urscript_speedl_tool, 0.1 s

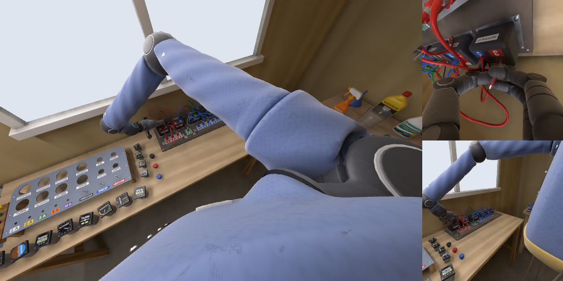R -365 763 648, 22 66 72, -96 27 3, 0, tips 0 -12 160, 15 2 158, -15 13 162. Base. Head -24 57. Camera 870, 0 84 55, 100 0 0

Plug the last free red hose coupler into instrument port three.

speedl(in_tool([0.012, -0.004, 0.012, 0.00, 0.00, 0.00]), a=5)
rq_move(255)
set_thumb([0.000, 0.019, -0.009])
set_index([0.000, -0.009, -0.013])
set_middle([0.000, -0.010, 0.000])
set_base([0.000, 0.000, 0.00])
set_head([0.00, 0.00])
